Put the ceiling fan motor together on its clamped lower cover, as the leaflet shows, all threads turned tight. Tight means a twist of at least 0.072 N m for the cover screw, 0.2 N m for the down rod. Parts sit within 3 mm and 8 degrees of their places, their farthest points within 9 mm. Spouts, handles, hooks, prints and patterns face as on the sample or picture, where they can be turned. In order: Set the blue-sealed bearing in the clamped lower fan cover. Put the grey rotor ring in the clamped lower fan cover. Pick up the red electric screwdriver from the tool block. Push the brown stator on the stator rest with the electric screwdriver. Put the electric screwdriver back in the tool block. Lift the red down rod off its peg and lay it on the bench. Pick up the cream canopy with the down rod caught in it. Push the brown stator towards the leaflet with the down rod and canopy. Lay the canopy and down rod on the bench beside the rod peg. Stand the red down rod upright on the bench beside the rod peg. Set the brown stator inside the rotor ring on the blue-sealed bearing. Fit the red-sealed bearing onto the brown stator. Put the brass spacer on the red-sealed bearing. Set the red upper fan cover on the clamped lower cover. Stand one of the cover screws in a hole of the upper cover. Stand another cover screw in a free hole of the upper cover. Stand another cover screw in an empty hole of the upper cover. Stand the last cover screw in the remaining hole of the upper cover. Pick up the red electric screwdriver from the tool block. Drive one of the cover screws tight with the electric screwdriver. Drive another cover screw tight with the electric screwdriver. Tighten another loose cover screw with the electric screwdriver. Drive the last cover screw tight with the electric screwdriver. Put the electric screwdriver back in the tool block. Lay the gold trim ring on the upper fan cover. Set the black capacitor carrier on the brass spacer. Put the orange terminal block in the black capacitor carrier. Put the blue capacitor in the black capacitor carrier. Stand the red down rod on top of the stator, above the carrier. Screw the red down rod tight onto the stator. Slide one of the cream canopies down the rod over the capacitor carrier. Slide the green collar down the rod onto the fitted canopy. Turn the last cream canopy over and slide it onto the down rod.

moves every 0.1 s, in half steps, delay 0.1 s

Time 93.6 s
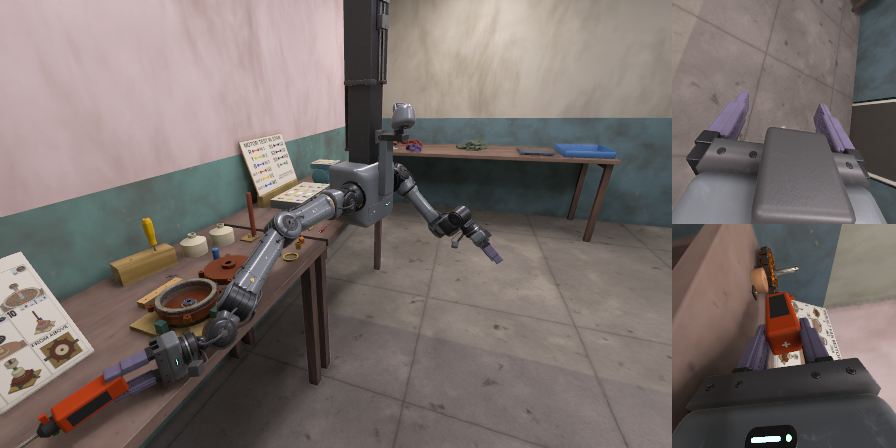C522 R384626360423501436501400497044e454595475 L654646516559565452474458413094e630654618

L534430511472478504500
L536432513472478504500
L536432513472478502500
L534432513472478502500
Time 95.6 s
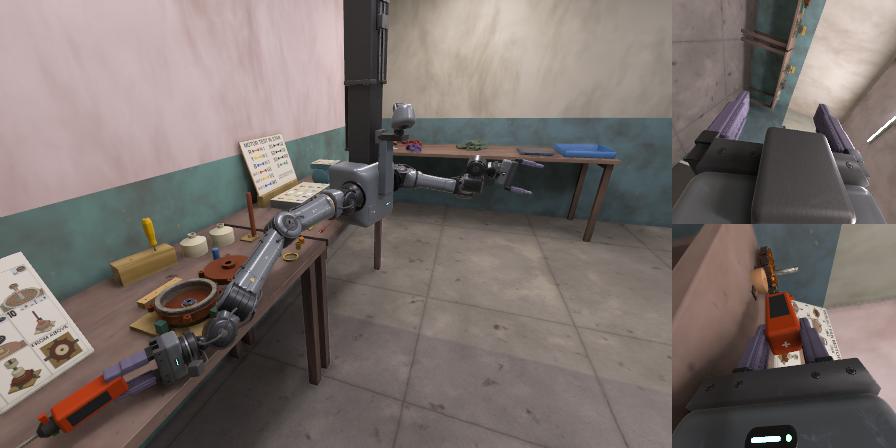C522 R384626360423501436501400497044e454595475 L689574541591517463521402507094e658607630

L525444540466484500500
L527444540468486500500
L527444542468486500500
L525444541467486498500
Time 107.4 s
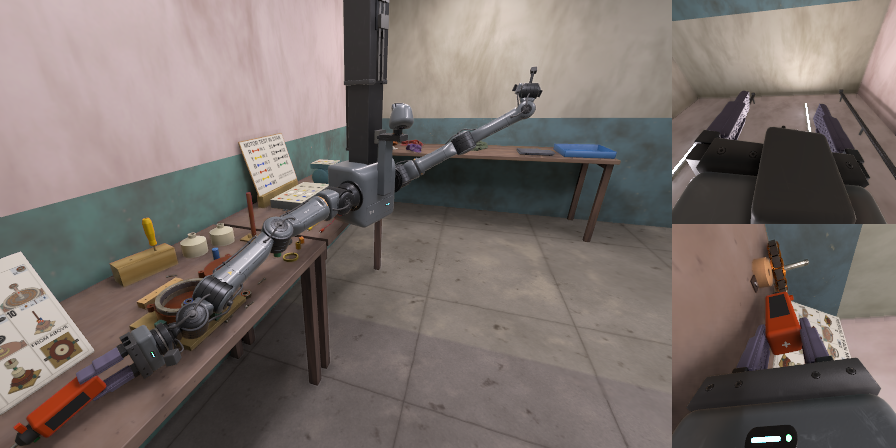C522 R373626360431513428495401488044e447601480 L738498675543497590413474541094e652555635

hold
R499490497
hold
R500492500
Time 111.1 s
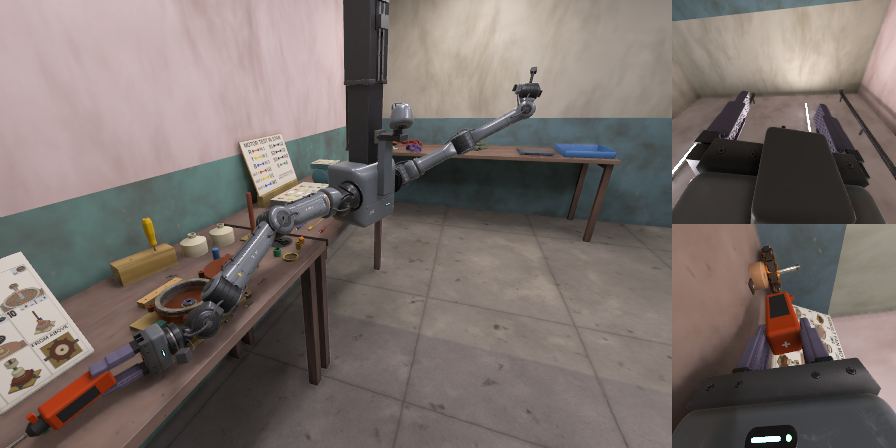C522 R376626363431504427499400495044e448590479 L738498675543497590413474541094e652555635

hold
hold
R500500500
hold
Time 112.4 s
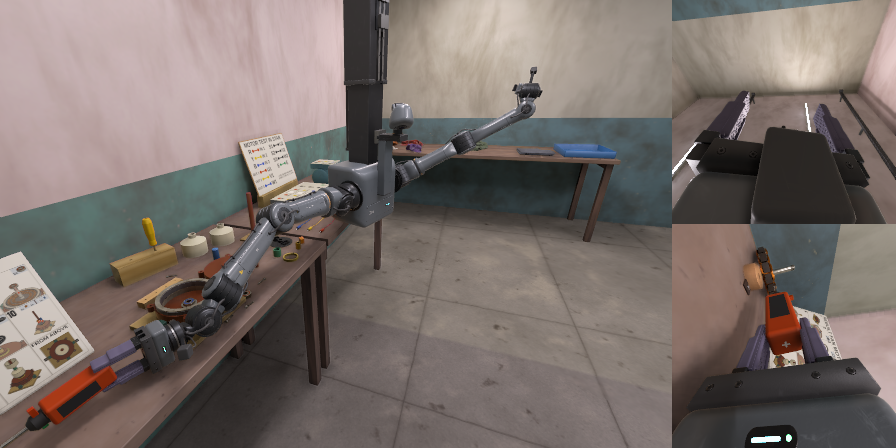C522 R377622362431502427500400497044e448588479 L738498675543497590413474541094e652555635

R497500478497498501500
R491502482499500502500
R485504495
R489508501497500503500
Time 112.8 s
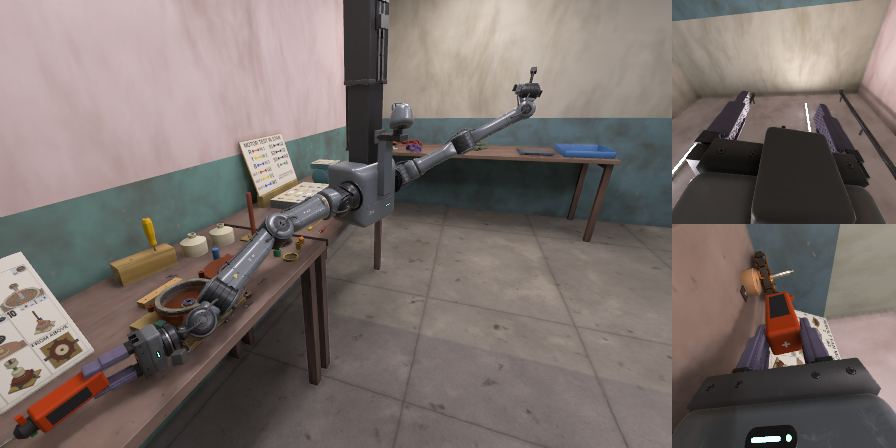C522 R375623360431501427501400498044e447599480 L738498675543497590413474541094e652555635

R499508502497500501500
R505508504501500498500
R508504502503500499500
R504504508504500499500
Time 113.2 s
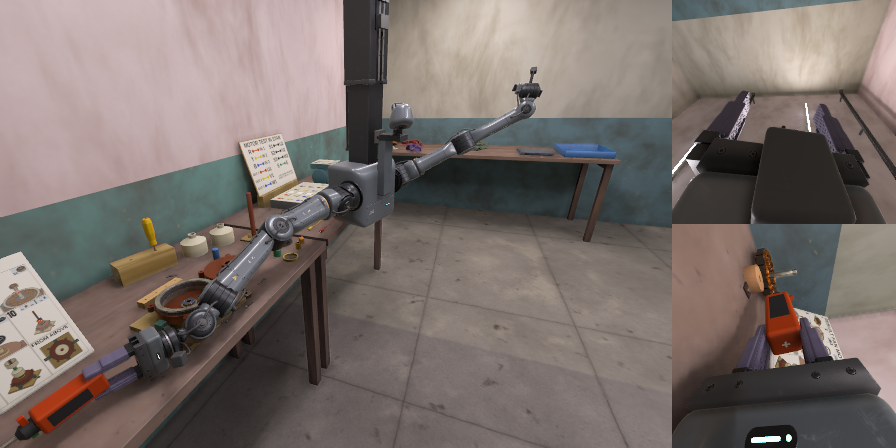C522 R375625360431502427500400497044e447598480 L738498675543497590413474541094e652555635

R501500511503500499500
R498498508503502499500e513476494
R499502504e511490493
Re504496499
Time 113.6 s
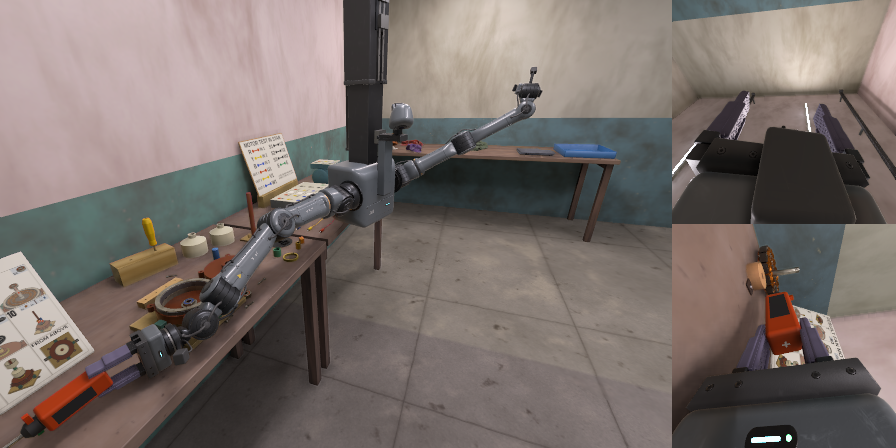C522 R375626362431504428499400495044e449592478 L738498675543497590413474541094e652555635

hold
hold
hold
hold
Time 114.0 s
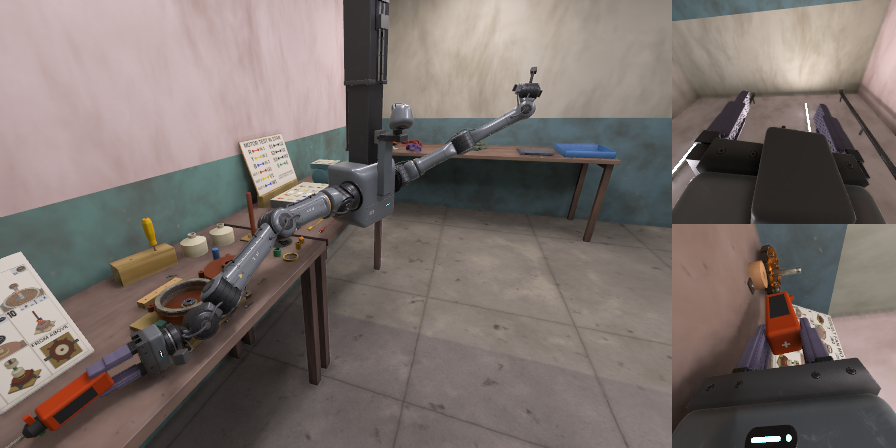C522 R375626362431504428499400495044e449592478 L738498675543497590413474541094e652555635

hold
R500500500
hold
hold
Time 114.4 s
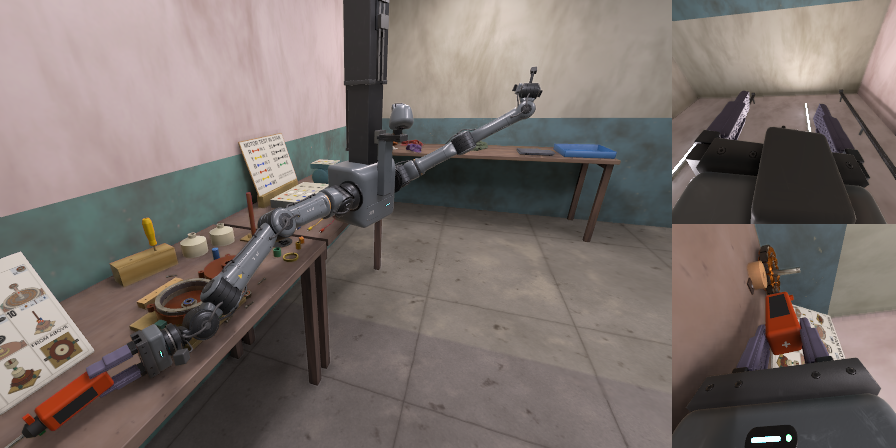C522 R376626362431504428499400495044e449592478 L738498675543497590413474541094e652555635

hold
hold
R503498497500496500500
R508498494500494500500
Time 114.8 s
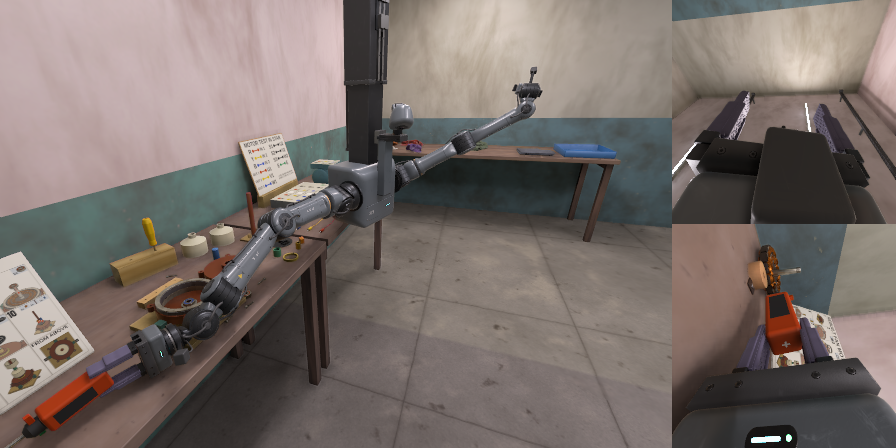C522 R376626362432505427499400495044e449591478 L738498675543497590413474541094e652555635

R509498490500494500500
R511500487498492499500
R509502484498490499500
R508502482500492500500
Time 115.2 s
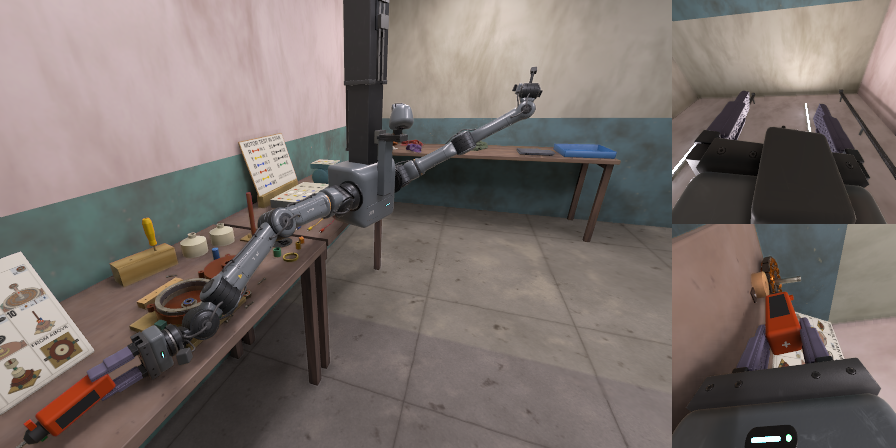C522 R378626359436505423499400495044e449592478 L738498675543497590413474541094e652555635

R509502478502492501500
R497498484499494502500e482560515
R485496493497496501500e487562515
R490498497e501548504
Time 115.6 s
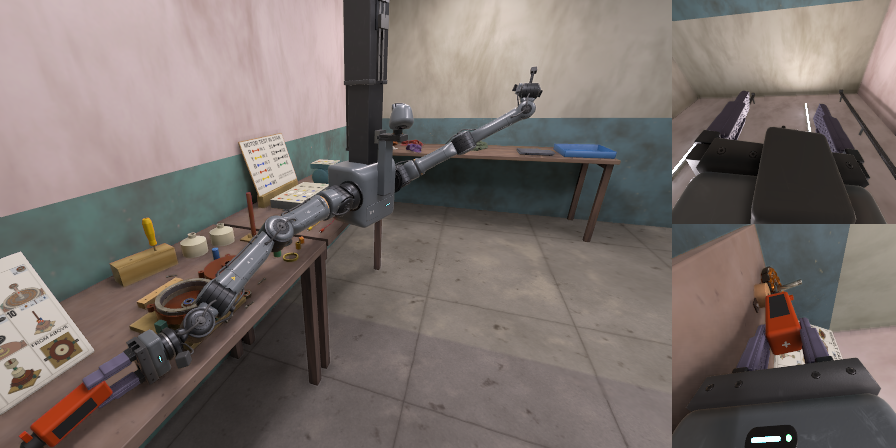C522 R378626356440505420499400495043e446603481 L738498675544497590413474541094e652555635

R500500494499498502500e509530497
Re507520498
hold
R510530507
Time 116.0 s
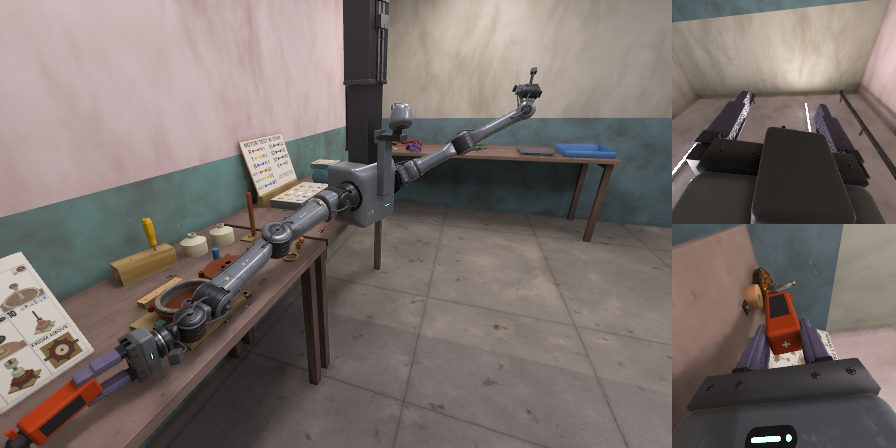C522 R376622354440503420501400496043e448606480 L737499674544497590413474541094e652555635

hold
R506508506500500500500 L505494506
R508510507
hold
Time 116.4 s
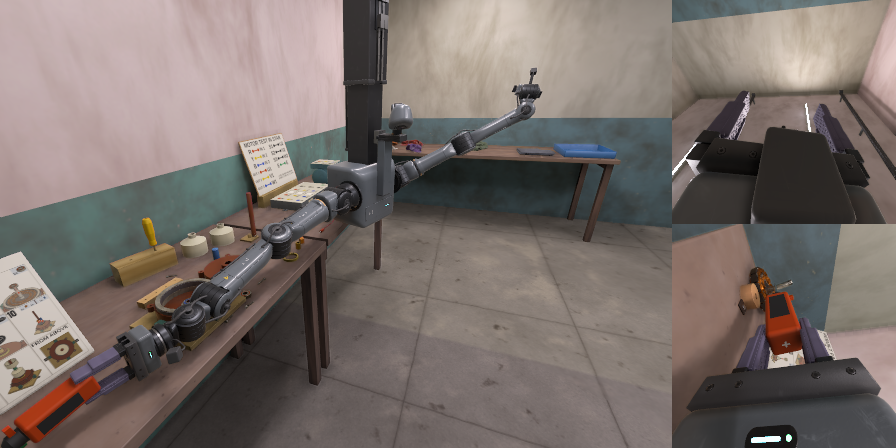C522 R376621354440502420501400496043e448606480 L737499675543497590413474541094e652556635

hold
hold
R508506507
R510502507501502498500e491464503 Le502498501
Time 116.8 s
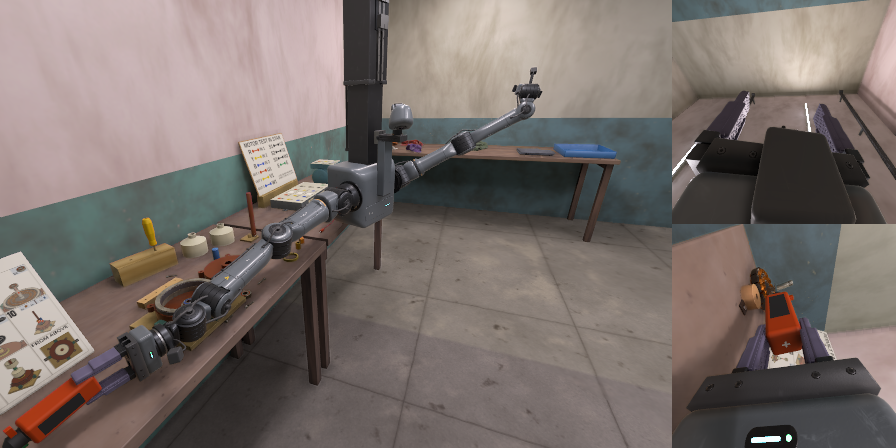C522 R377622354440503420501400496043e448605480 L737498675543497590413474541094e652555636

R513490506501504498500e494442500
R513484500503506499500e509436492 L499504497
R515480500501506498500e518434489
R508492519501508498500e514432496
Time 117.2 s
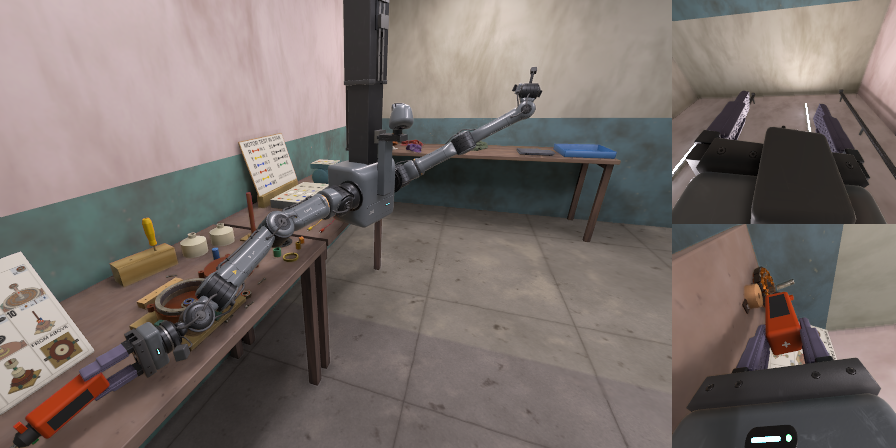C522 R380619355437505422499400494043e449592479 L738498675544497590413474541094e652555635

R496500539500510500500e508438502
R492502544500510500500
R494504540500510500500
R495500534498508499500
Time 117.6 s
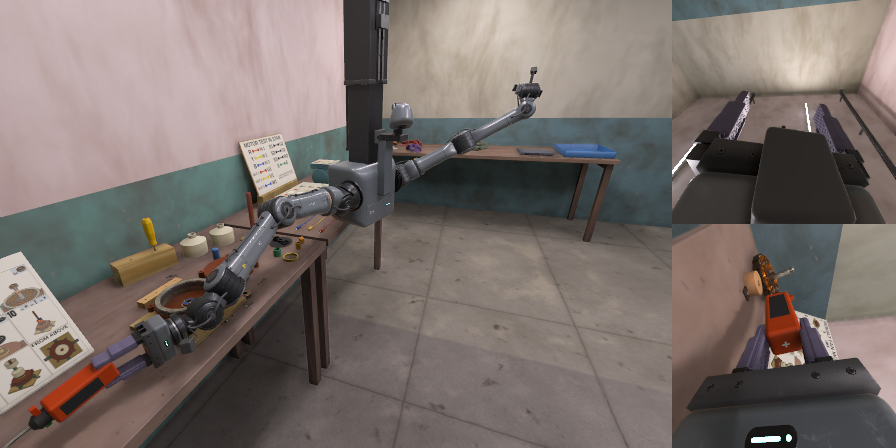C522 R379620365432506427498400493043e450580479 L738498675543497590413474541094e652555635

R498500527498506499500
R500500519500506500500
R501502511
R501500504
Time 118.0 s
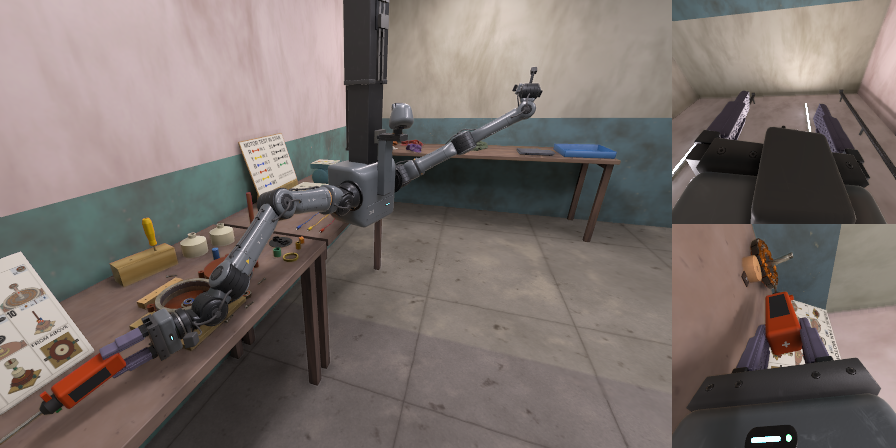C522 R379621369429507430498400493043e450575480 L738498675543497590413474541094e652555635

hold
hold
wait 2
R498498499
hold
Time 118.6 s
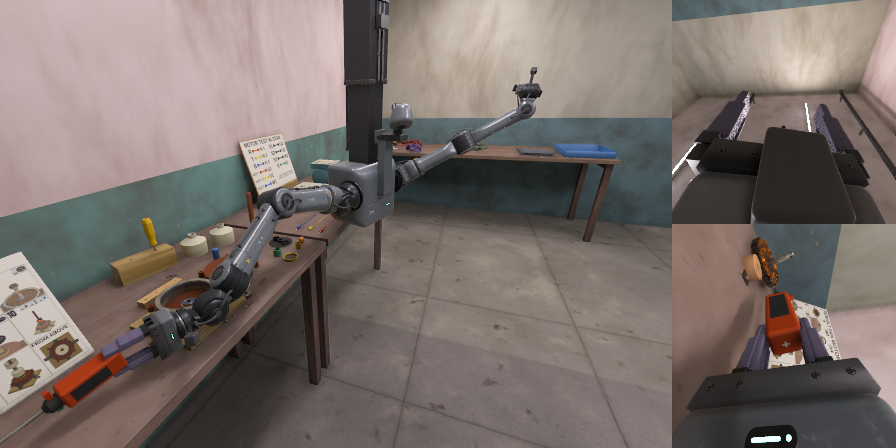C522 R379621369429507430498400493043e450575480 L738498675543497590413474541094e652555635

R500494500 L500496500
R500486500e500488500 L500488500e499488502
R501476498e500478500 L500478500e501478504
R501468498e500470500 L500470500e501470503
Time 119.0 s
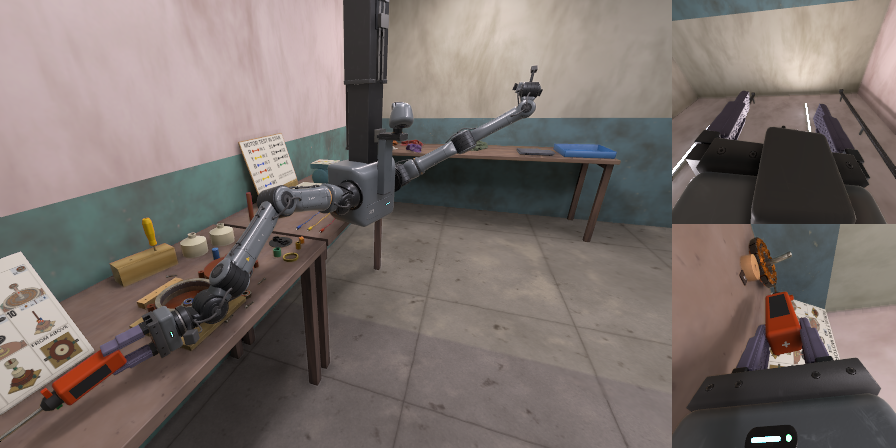C522 R379618369429507430498400493043e450572481 L738495675543497590413474541094e652552635

R500462500e500464500 L501464498e500464500
R498454499e500458500 L501456498e497458495
R498450499e502454501 L500452500e496454492
R500452500e502456501 L500454500e497456497
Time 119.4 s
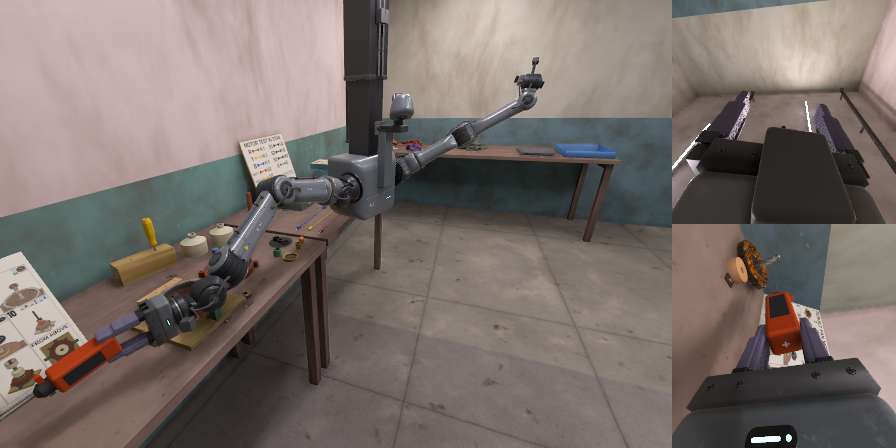C522 R379608370429507430497400493043e451563481 L738485675543497590413474541094e651543634

R501460498e500462500 L500464500e500462500
R500460500e500462500 L500462500e502462501
R500460500e500462500 L500462500e501462503
R499458497e500462500 L500462500e500462500
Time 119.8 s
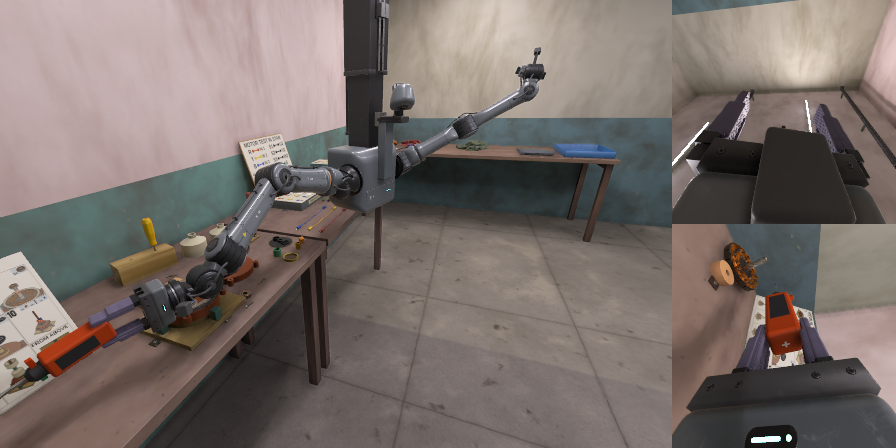C522 R379599370429507430498400493043e451554481 L738476675543497590413474541094e651534634

R498460499e500462500 L501464498e500462500
R500458500e500460500 L501460498e500460500
R500460500e500462500 L500460500e500460500
R501460498e500462500 L500462500e500462500
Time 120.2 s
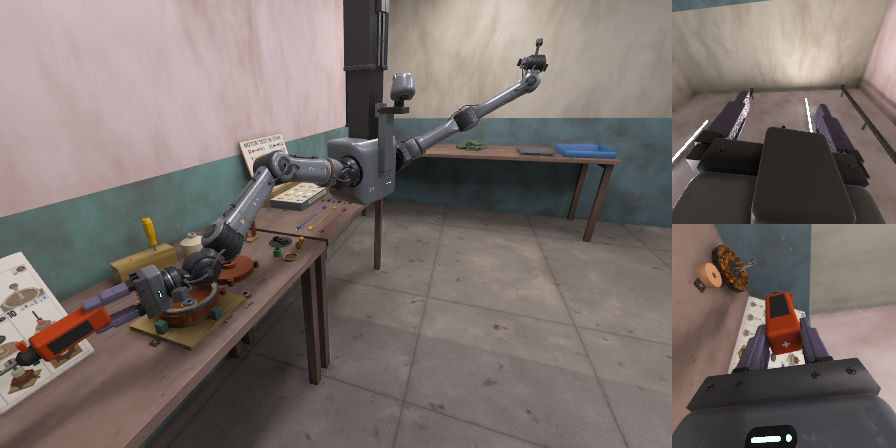C522 R379590370429507430498400493043e451545481 L738468675543497590413474541094e651525634

R501462498e500464500 L500464500e502462501
R498458499e500460500 L500462500e500460500
R498458499e500460500 L500460500e500460500
R500458500e500460500 L498460499e500460500
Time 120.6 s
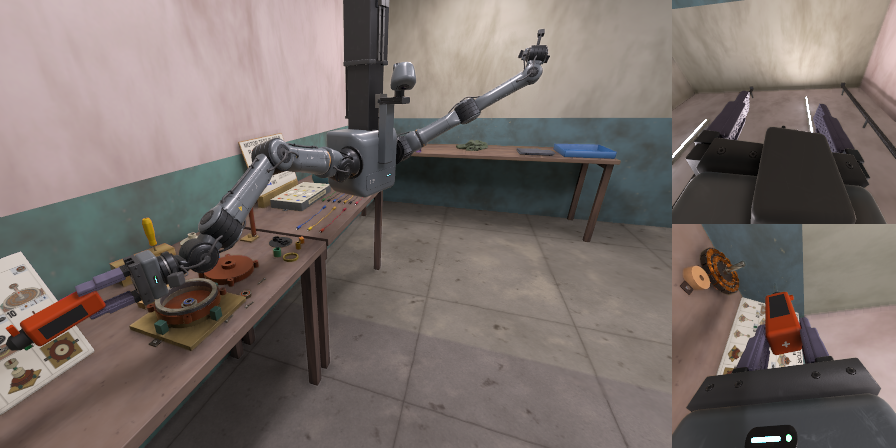C522 R379582369429507430498400493043e451537481 L738459675544497590413474541094e651517634

R500460500e500460500 L498462499e501460503
R500454500e500458500 L500458500e500458500
R500458500e500460500 L502460501e500460500
R499460497e500462500 L501460498e500460500
